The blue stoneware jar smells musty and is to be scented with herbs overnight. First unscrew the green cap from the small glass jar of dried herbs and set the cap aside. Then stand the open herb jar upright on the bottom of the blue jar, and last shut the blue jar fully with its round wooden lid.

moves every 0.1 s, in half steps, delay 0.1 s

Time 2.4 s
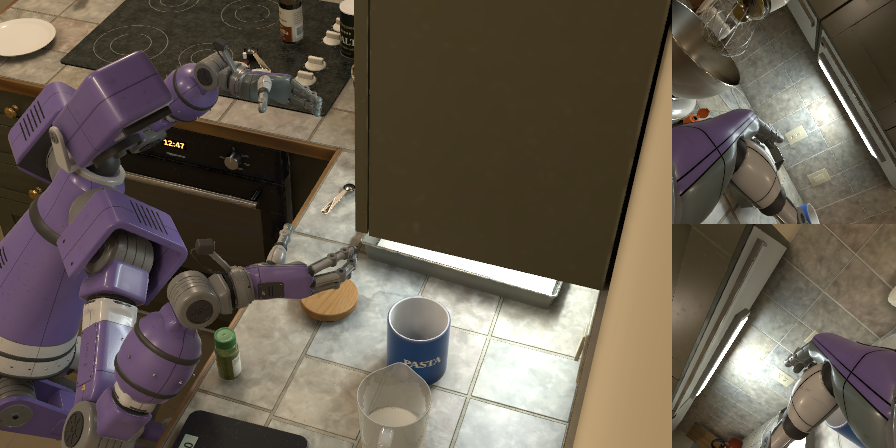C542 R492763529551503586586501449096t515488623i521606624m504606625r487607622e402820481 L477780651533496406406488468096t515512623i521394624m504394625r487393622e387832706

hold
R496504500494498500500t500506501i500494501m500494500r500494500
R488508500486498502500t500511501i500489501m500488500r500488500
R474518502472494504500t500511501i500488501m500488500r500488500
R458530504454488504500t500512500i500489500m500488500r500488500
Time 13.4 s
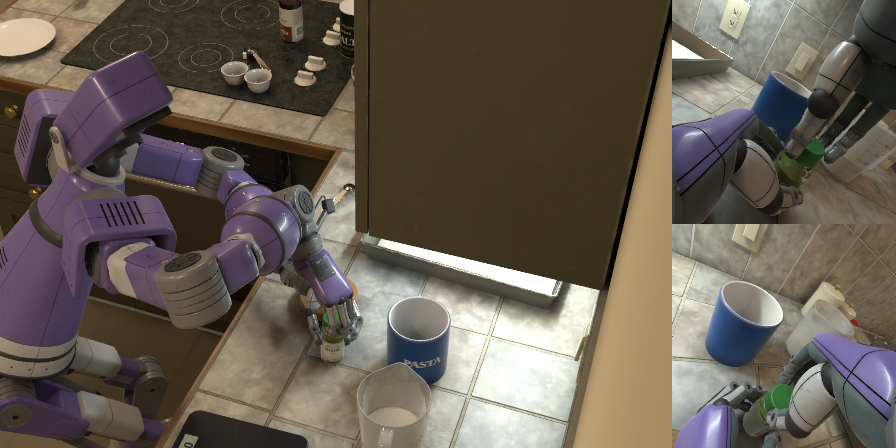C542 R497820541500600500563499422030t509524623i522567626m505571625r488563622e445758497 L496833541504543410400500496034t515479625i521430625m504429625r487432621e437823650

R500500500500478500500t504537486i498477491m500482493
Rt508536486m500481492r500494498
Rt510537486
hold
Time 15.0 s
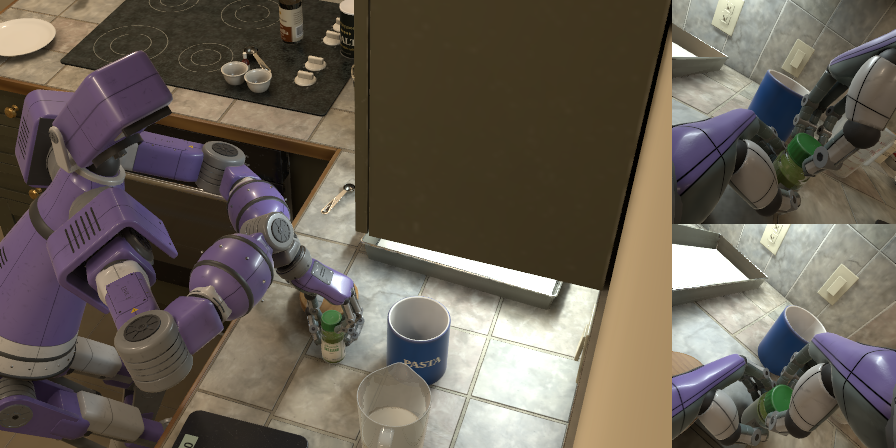C542 R496820541501600500599499486032t516521625i521568625m505569625r488561621e428771482 L497833541500543410400500500036t513481624i522430625m504429625r487431622e438820651

R496500498500430502500
R496500496500414502500 L502500502500506502500
R496500494502410500500 L504500502500506502500i499506499
R498500492502412500500e490534488 L504500502500506500500
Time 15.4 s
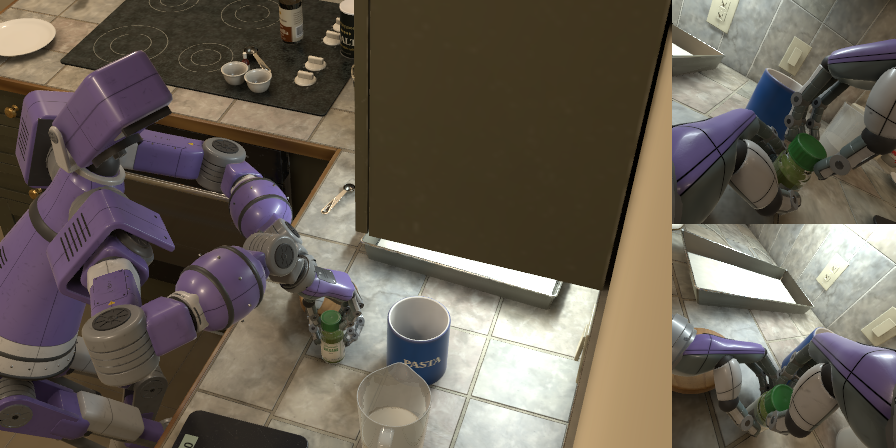C542 R496820541500600500591500542032t515522625i521568626m505569625r488561621e418768481 L496833541496543410400500504036t514481624i522430625m504429625r487431622e439817652

R498500492500410500500e512552488 L504500502500506500500
R498500494500406500500 L504502502500506500500
R498500494500404500500 L502502504498506502500t501483496
R498500494500402502500 L502500504500506502500
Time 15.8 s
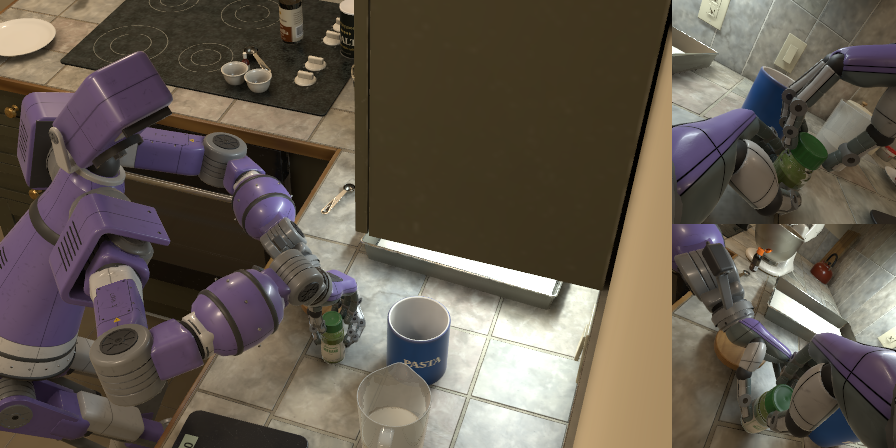C542 R495820540501600500545499589032t515522625i521568626m505570625r488561621e424779479 L496833541493543410400500508036t514480624i521430626m504429625r487431621e440814652

R500500492500406502500 L504500504500506500500
R500500492500406502500 L504500504500506500500
R500500494498404502500 L502500504500506500500
R502500494498406500500e592554548 L502500504500506502500e502486502
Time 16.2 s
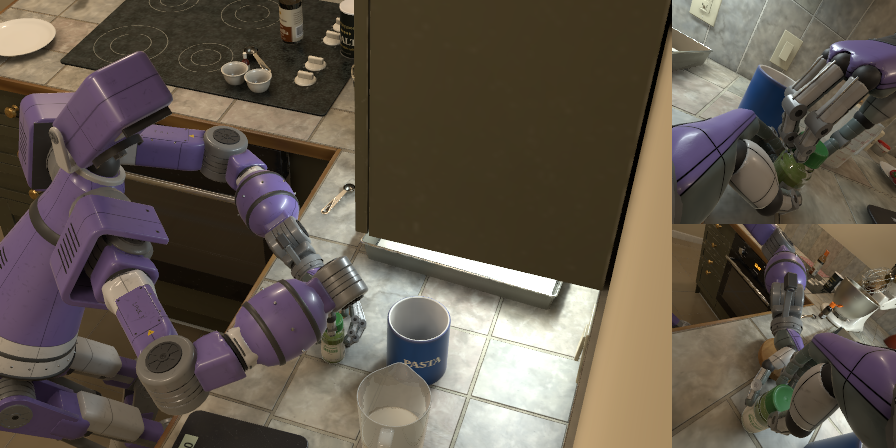C542 R495820539500600501478499597032t514522624i521568626m505570625r488561621e441791485 L497833541489543410401500512036t515480624i521429626m504429625r487431621e441810652

R502500496498420500500t502514497m500491497r500501500 Le502490502
R502500496498432500500 L500500502498504500500
R502502496496442500500e544500534 L500500502498504500500t500483497i499509498e502490502
R502502498496452500500e528470522 L500500502500504500500e502492500
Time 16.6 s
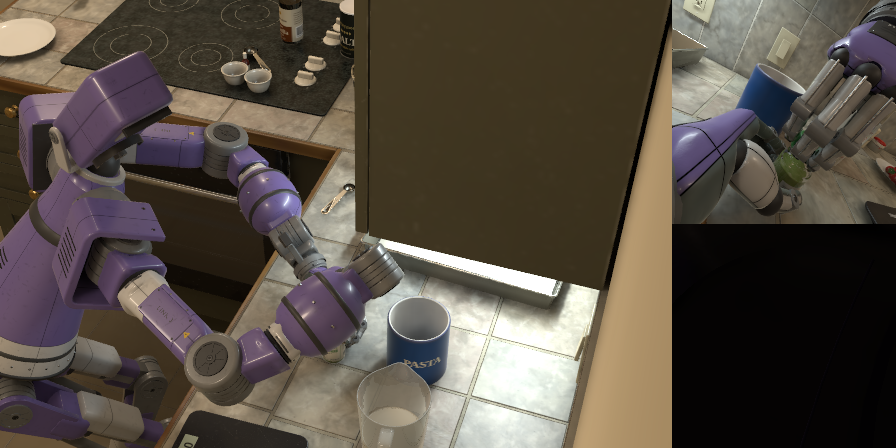C542 R496820539500600501431499573032t515522625i521568626m504570625r487562621e454796494 L497833541486543411401500515036t515480624i521429626m504428625r487431621e442808652

R500500498498462500500e514456512 L500500502e500494502
R500500496498466500500e510452510 L500500502500502500500e502490500
R500502496498468500500e508450510 L500500502500502502500e502492500
R502502498500470500500e508450512 L500500502500504502500e502494500
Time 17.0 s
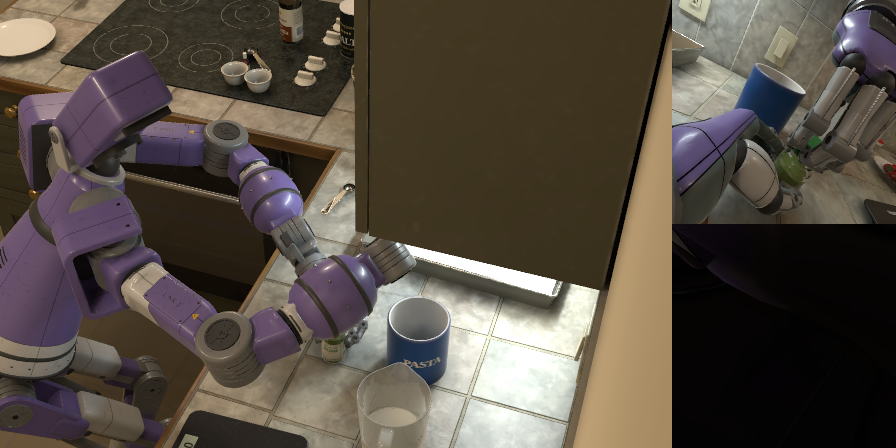C542 R496820539500600500414500552032t515522625i521568626m504570625r487562621e457786497 L497833541485543411401500517036t516480624i521429626m504428625r487431621e442807652

R502502498500466500500e508448516 Le502494500
R502502498500454500500e510438524 L500500502498504500500
R502502498498448500500e510434530
R502500498498444500500e512436536 L500500502500504500500e502490498
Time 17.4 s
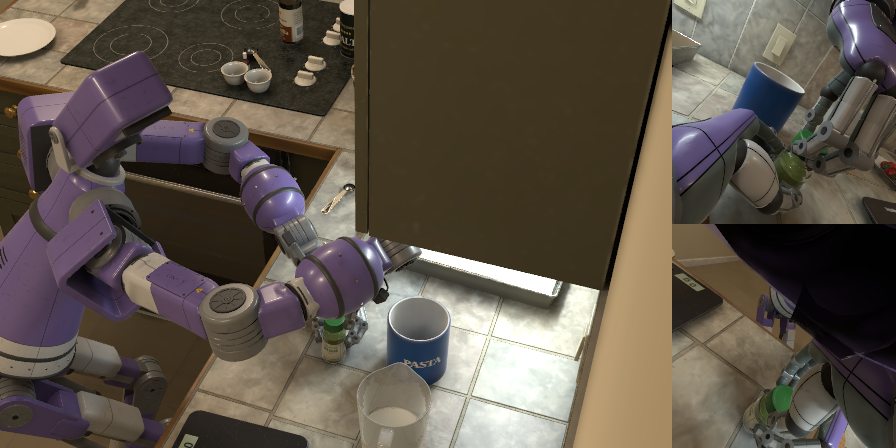C542 R497820539500600501403499523032t515522625i521568626m504569625r487562621e459774502 L497833541483543411402500519036t516479624i521428626m504428625r487431621e442805651

R502498500500434500500e512438540 L500500502500504500500e500494502
R502498500500430500500e508444540 L500500502500504500500e500496500
R502496500500444498500e504458530 Le500504500
R502496500500464498500 L500500500500502500500
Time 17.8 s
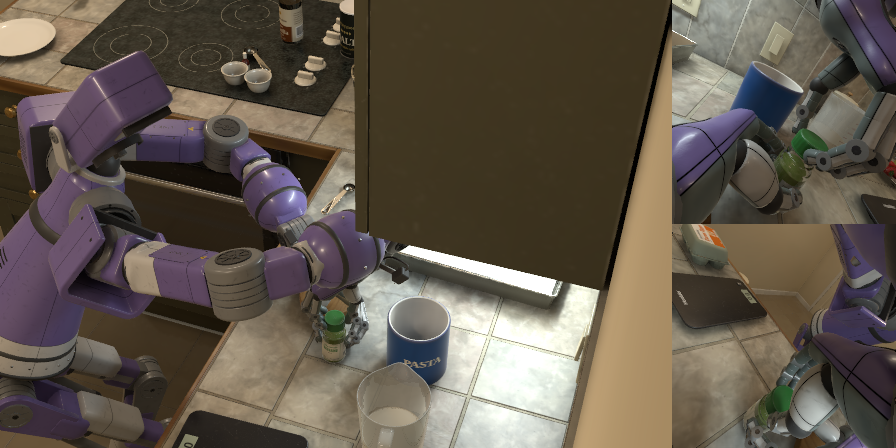C542 R497819539500600500402500478032t514521625i521567625m504569625r487562621e461763509 L497833541481543412402500521036t516479624i521428626m504428625r487431622e442804651

R502498500500482500500
Rt503516497i499492498r500499500
R500500500
hold
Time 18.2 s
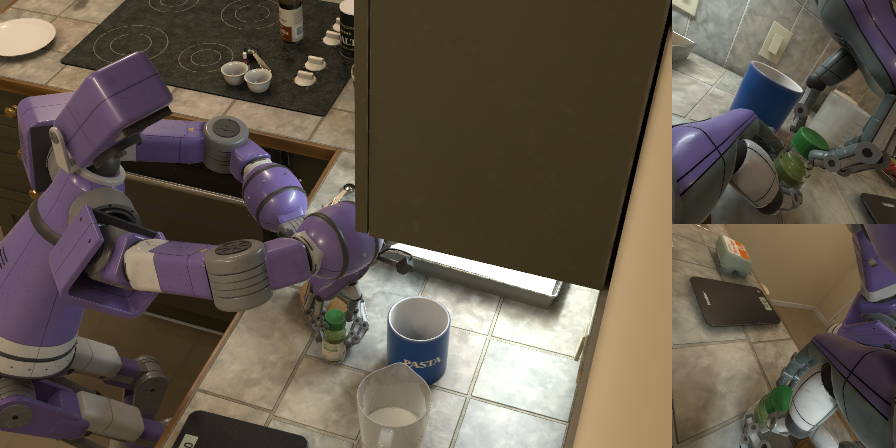C542 R497819539499600500405500470032t516521625i521567625m504569625r488561621e461762510 L497833541480543412402500522036t516479624i521428626m504428625r487431622e442804651

R500498500500502500500
R500496500500514500500 Lt498484496m499505499r501502500
R498492500500528500500
R498486498500548500500
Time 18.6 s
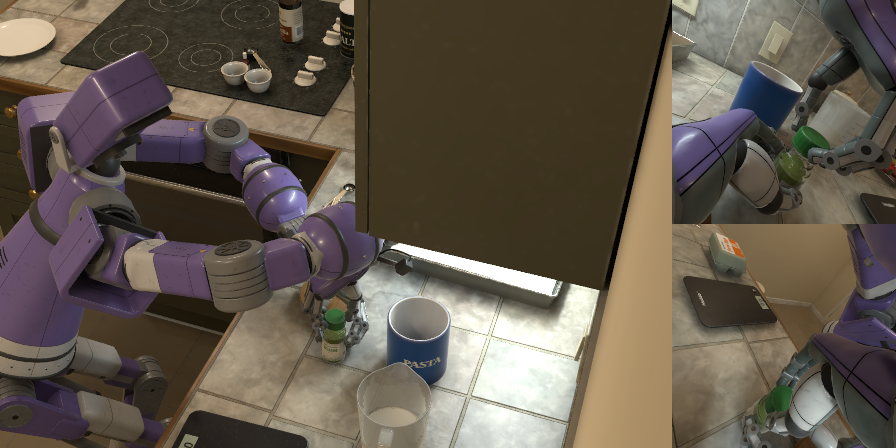C542 R497818539500600500402500480032t516521625i521567625m504569625r488561621e461763510 L497833541480543412402500522036t515479624i521428626m503428625r488431622e442804651

R496480498500564500500e488520472
R492478498500574500500e482542456
R486478494500580500500t500516497r500501500e472556444
R472482486500582500500e458572432
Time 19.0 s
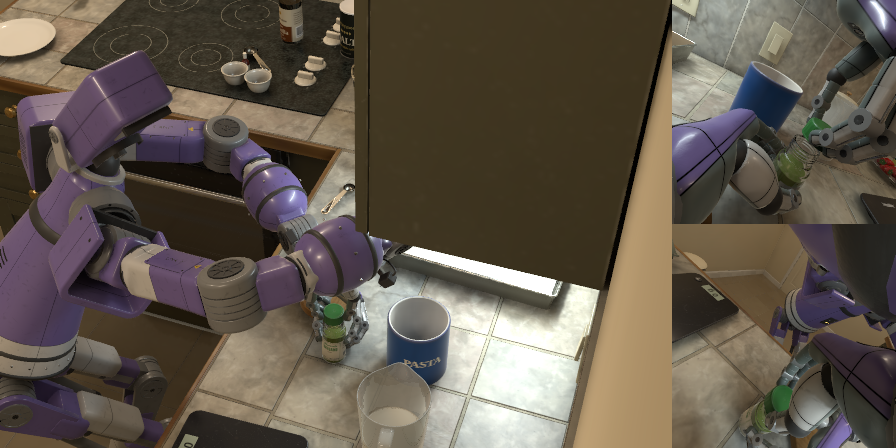C542 R496814538500600500405500530032t516521625i521567625m504568625r488561621e457770501 L497833541480543412402500522036t515480624i521429626m503428625r488431622e442804651

R456486478500582500500e440582424
R440502470500578502500e422592422
R430518466500576502500
R430544466500572502500e396596440
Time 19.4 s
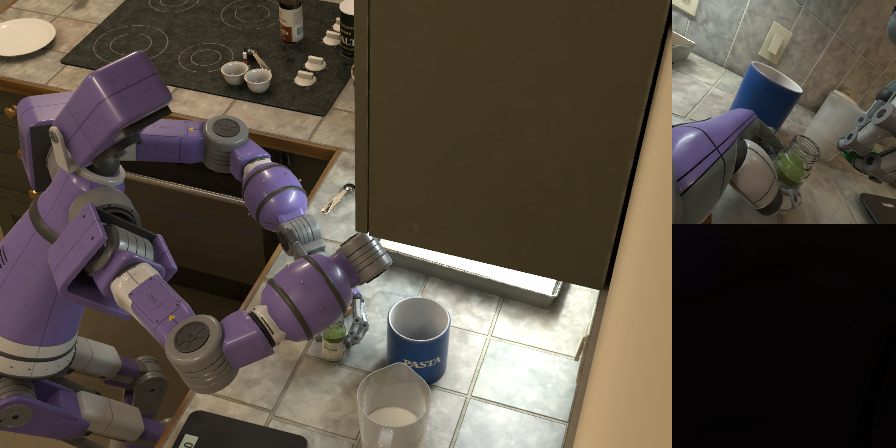C542 R484814532500600500437501578032t516521625i521567625m504568625r487562621e441789485 L497833541480543412402500522036t515480624i521429626m503428625r488431622e442804651

R442566472502564502500e392572454
R456586478500554502500t499516497r500499500e394548466
R472590486500540502500e412526478
R486582494500528500500
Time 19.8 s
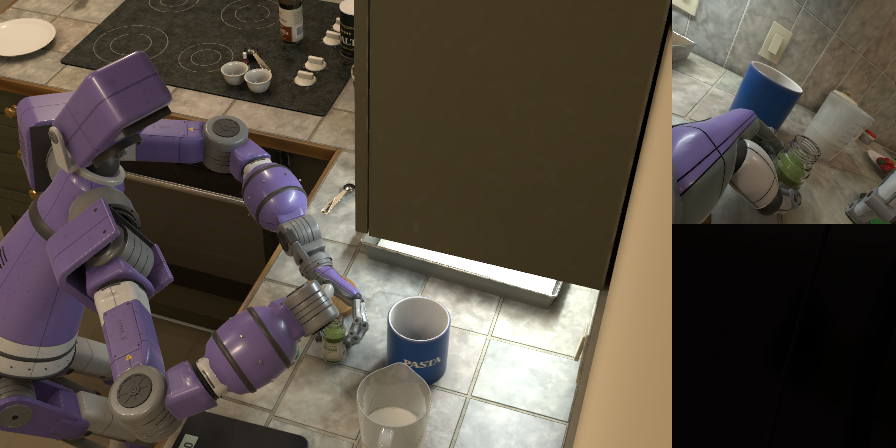C542 R474830528500600500472500596032t515521625i521567625m504568625r488561621e421800478 L497833541480543412402500522036t515480624i521429626m503428625r488430622e442804651

R494568498500518500500 L500502500
R498550498500510500500
R500534500
R500516500
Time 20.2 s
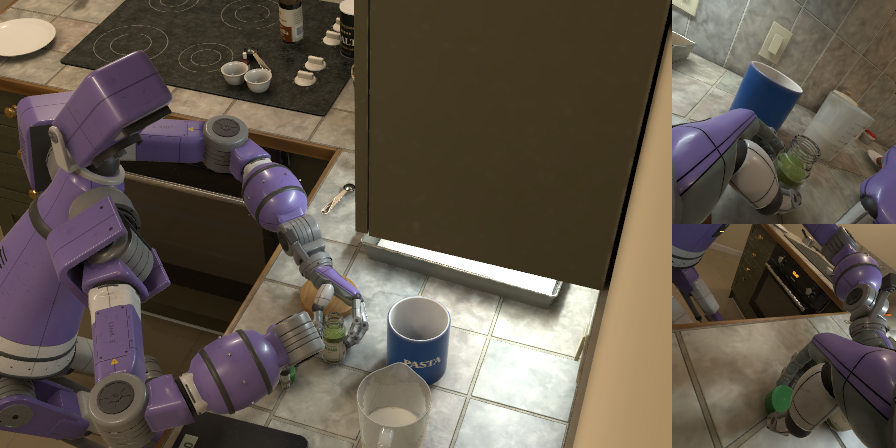C542 R473841527500600500481500598032t515521625i521567625m504568625r488561621e415801477 L497833541480543412402500522036t515480624i521429626m503428625r488430622e442804651

hold
hold
R500502500t501512497i500494498m500495498r500501500
Rt500504499i500498499m500498499
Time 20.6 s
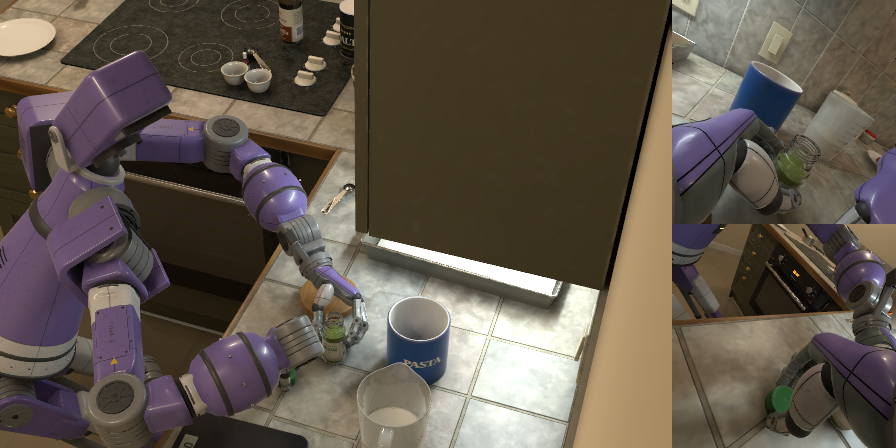C542 R473842527500600500481500598032t515521625i521567625m504569625r488561621e415801477 L497833541480543412402500522036t515480624i521429626m503428625r488430622e442804651

Rt500499500i500501500m500501500
Rt500499500i500501500m500501500r500501500
Rt500498500i500502500m500502500r500502500
Rt500498500i500503500m500502500r500503500 Lt500484497m501505500r500503499
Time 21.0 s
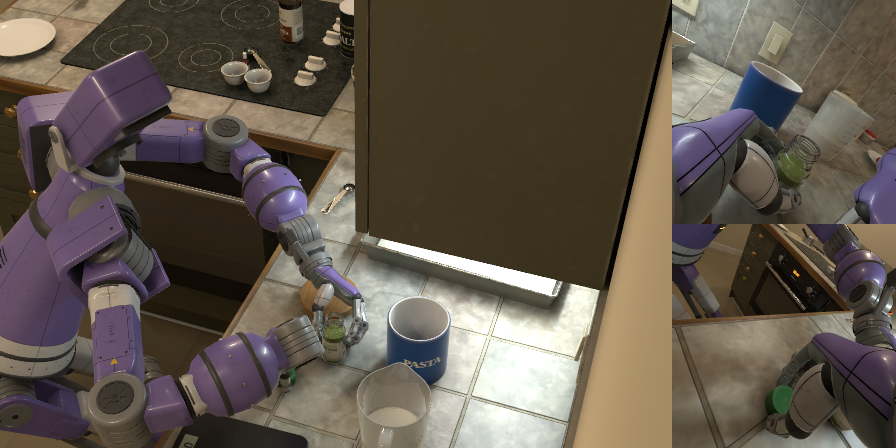C542 R473842527500600500481500598036t515519625i521569625m504571625r487562621e415801477 L497833541480543412402500522036t515480624i521429626m503428625r488430622e442804651

Rt500495500i500507500m500506500r500507500
Ri500508500m500506500r500514500
Rt500498500
Rr500508500
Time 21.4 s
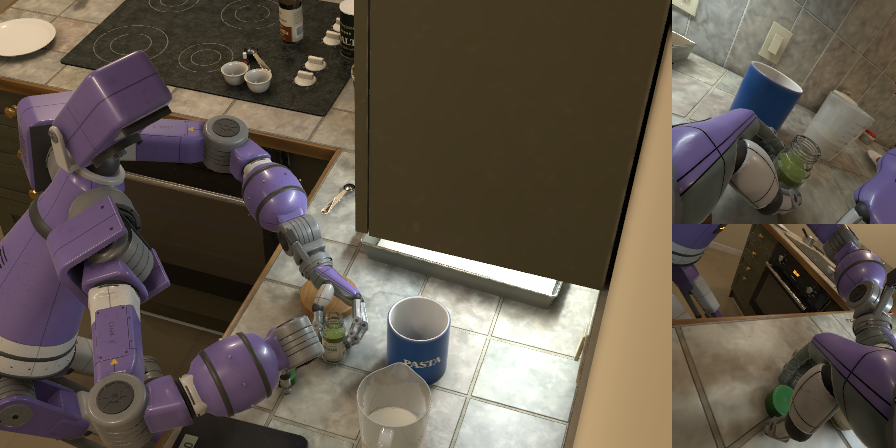C542 R473842527500600500481500598047t514515625i521577625m504577625r487575621e415801477 L497833541480543412402500522036t515480624i521429626m504428626r488431622e442804651

R502496500
R502484500t501501500
R500464500
R500436500500502500500t500501500
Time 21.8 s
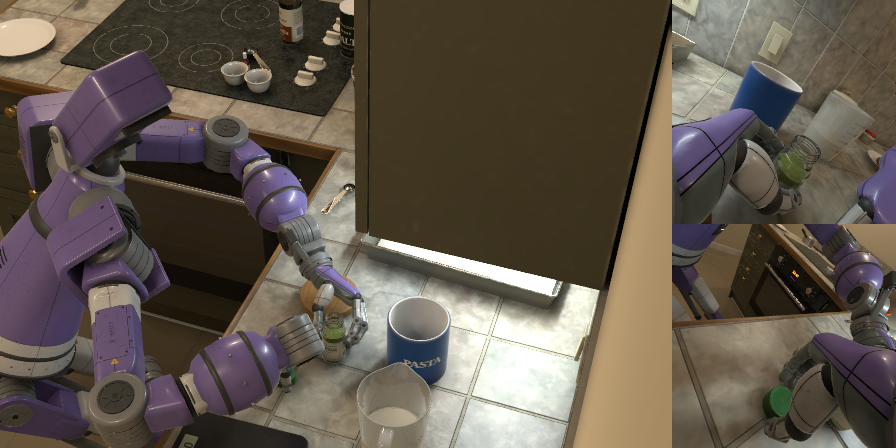C542 R473838527500600500481500598047t515515625i521578625m504577625r487578621e416801477 L497833541480543412402500522036t515480624i521429626m504428626r488431622e442804651

R504412502500508500500
R512398506500516500500e528492504
R522394514500520500500e544488508
R544404526500524500500
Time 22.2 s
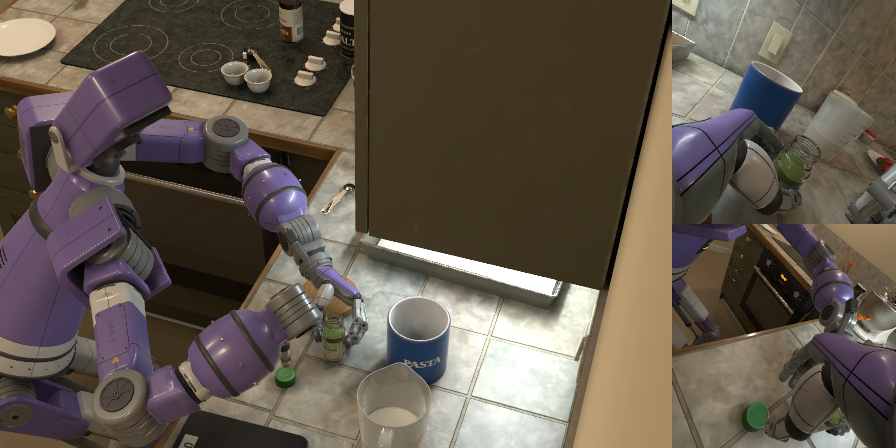C542 R476818529500600500490500600047t515516625i521578625m504577625r487578621e421799478 L497833541480543412402500522036t515480624i521429626m504428626r488431622e442804651

R566424538500526500500
R584462548500528500500
R590498550500526500500
R566540538502522500500
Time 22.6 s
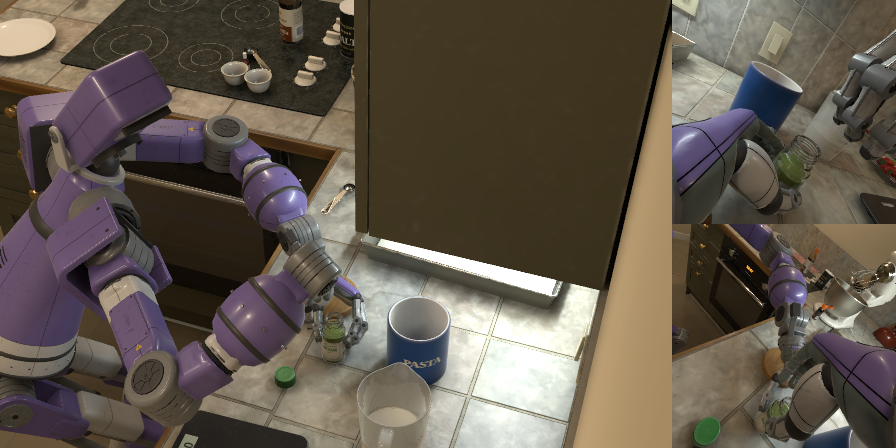C542 R491809538499600500509500600047t515516625i521578625m504577625r487578621e435791482 L497833541480543412402500522036t515480624i521429626m504428626r488431622e442804651

R536566520502518498500
R514566506500512498500
R504546500500506498500
R500524500
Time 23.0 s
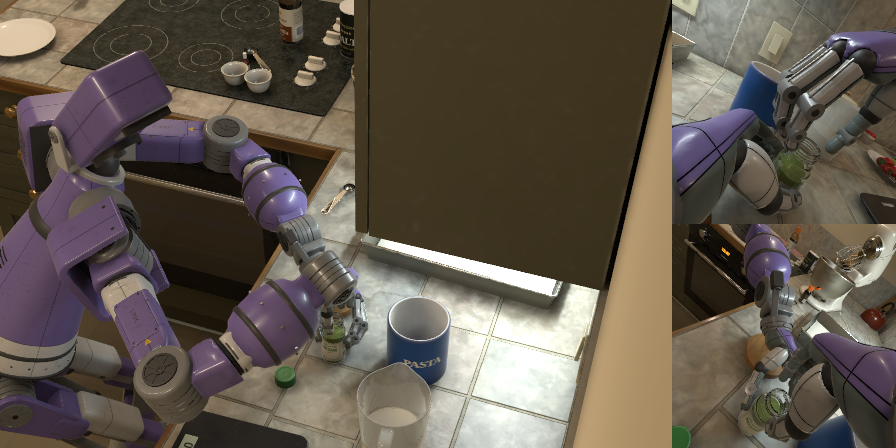C542 R496820541500600500518500598047t515516625i521578625m504577625r487578621e434792482 L497833541480543412402500522036t515480624i521429626m504428626r488431622e442804651

hold
R500502500
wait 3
Rt500505500i500495500m500496501r500495500 Lt500492499i500505499m500503499r500501500
Lt501500500i500501500m500501500r500501500
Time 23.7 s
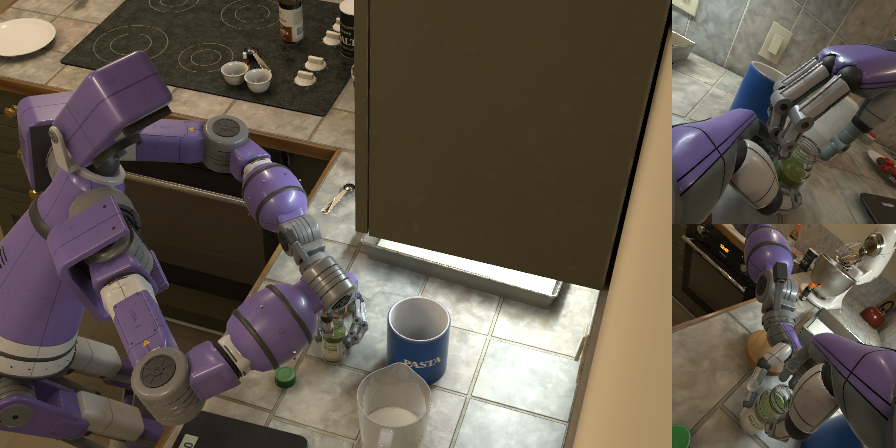C542 R496821541500600500519500598046t515516625i521578625m504577625r487578621e434793482 L497833541480543412402500522036t515480624i521429626m504428626r488431622e442804651

Rt500505500i500495500m500495500r500495500 Lt500501500i500499500m500499500r500499500
Rt500505500i500495500m500494500r500495500 Lt500501500i500498500m500498500r500498500
Rt500505500i500495500m500494500r500495500 Lt500501500i500497500m500497500r500497500
Rt500505500i500495500m500495500r500496500 Lt500502500i500497500m500497500r500497500
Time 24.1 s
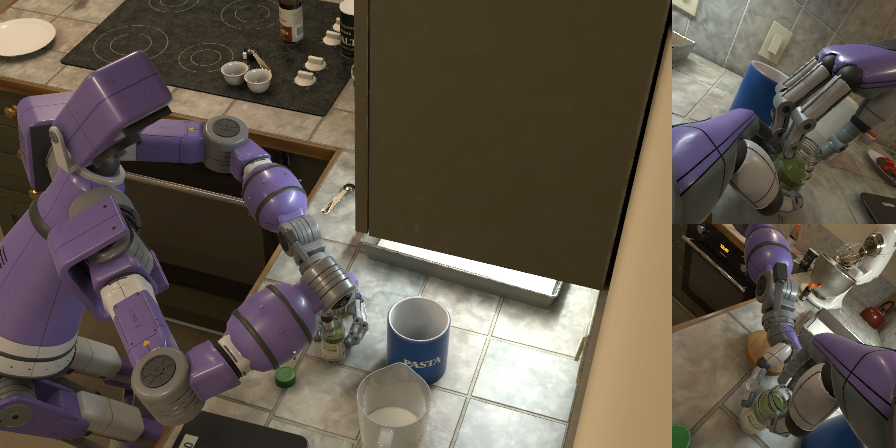C542 R496821541500600500519500598033t515523625i521571625m504570626r487571621e434793482 L497833541480543412402500522041t515482625i521427626m504427626r488429622e442804651

Rt500505500i500495500m500494500r500496500 Lt500508500i500491500m500491500r500490500
Rt500500499i500501500m500494500r500496500 Lr500490500
Rt500504499i500498500m500499500r500494500 Lt500504500m500495499r500492500
Rt501512498i500495499m500499499
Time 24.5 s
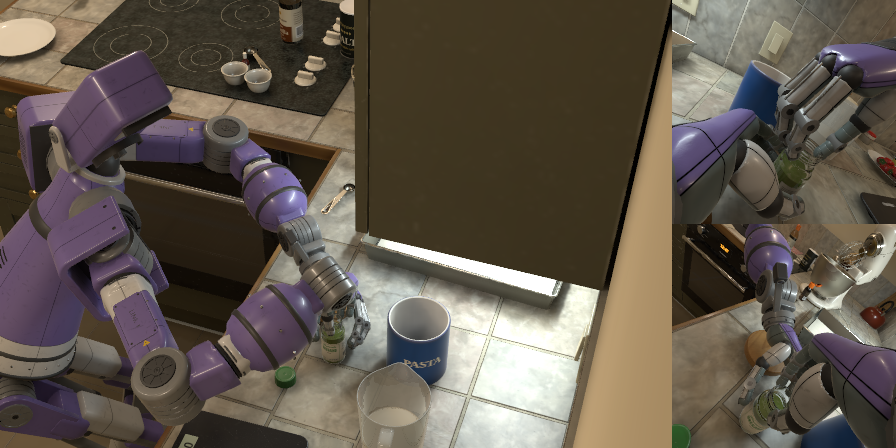C542 R496821541500600500519500598029t515523625i521569626m504565626r487565621e434793482 L497833541480543412402500522056t515489625i521419626m504418626r487419622e442804651

Rt501515497i500493498m500498498
Rt501512497i500494498
Rt501512497i499493498m501496498
Ri499492498
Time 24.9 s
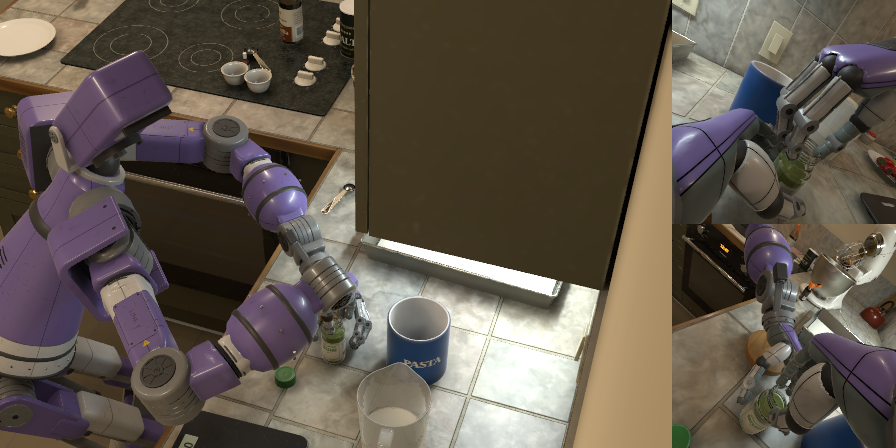C542 R496821541500600500519500598026t515526624i521568625m504567625r487562621e434793482 L497833541480543412402500522056t515489625i521418626m504418625r487417622e442804651

hold
hold
R500482500t500512497 L502490514t500505500i500495500m500495500r500495500e496518514
R500460500500502500500t500513497m500495498 L506480532t500510500i500489500m500489500r500489500e494520528
R500430502500508494500i500491498 L508470554t500511500i500489500m500489500r500489500e492508546
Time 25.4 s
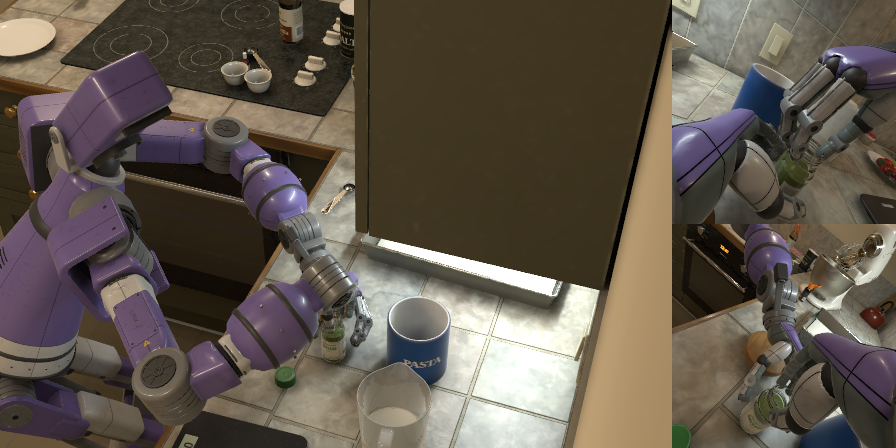C542 R496817541500600500519500598026t515526624i521568625m504567625r487562621e435792482 L498831544480543412402500522067t515494625i521412626m504412625r487412622e442806654

R504408500498516488500t501513497 L506460572t500507500e490494560
R520394496498526482500t501515496i499490498 L496458590e482484582
R542396492500534478500t501516496 L484460600498498500500
R570414488500538476500 L476464608498492502500
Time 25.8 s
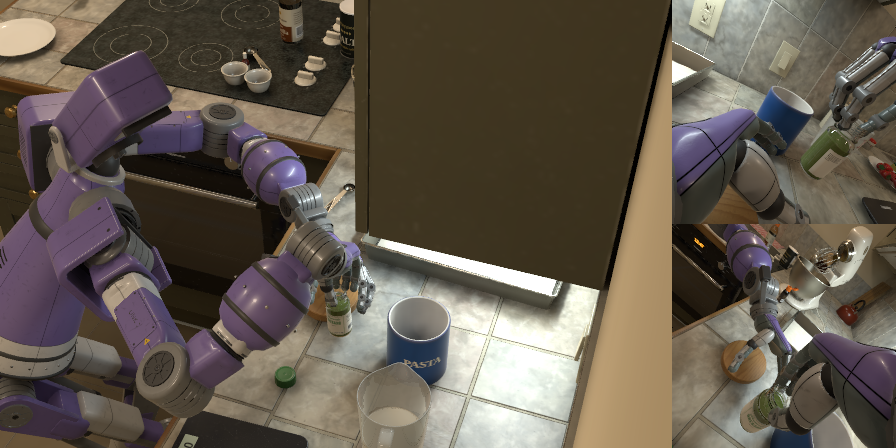C542 R501797540512599499535497593026t515526624i521568626m504566625r487562621e438789484 L497823562481543412402500521080t515501625i521406626m504406625r487405622e438803670

R588438484502538476500m500494498 L470466610500486502500
R596458484504534476500 L466466608500482500500
R592472484504530478500 L464468606500480500500
R572484488502520484500 L464468610498478500500
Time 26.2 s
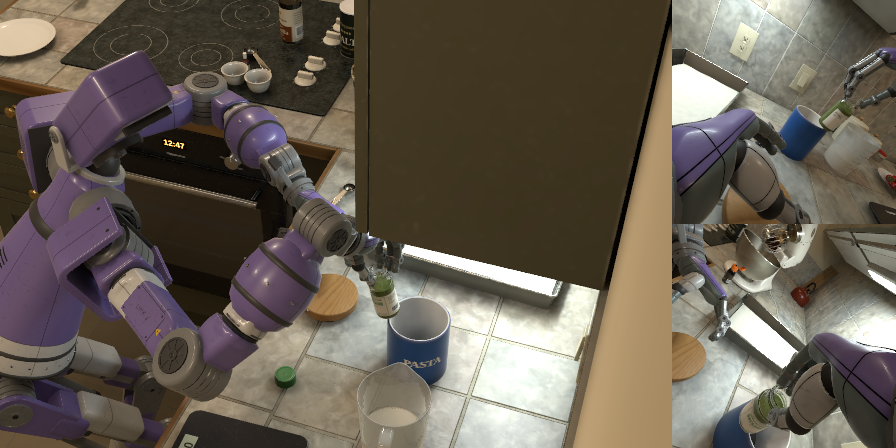C542 R521787536527596497557487582026t515526624i521568626m503566625r487562621e444785487 L491816585493543410400500508080t515501625i521406626m504406625r487405622e426799691

R544496492500510490500 L464468608498480502500
R520502496 L464468608500480502500e420486574
L464468606500478500500e414480570
R500500500 L468468602500480500500
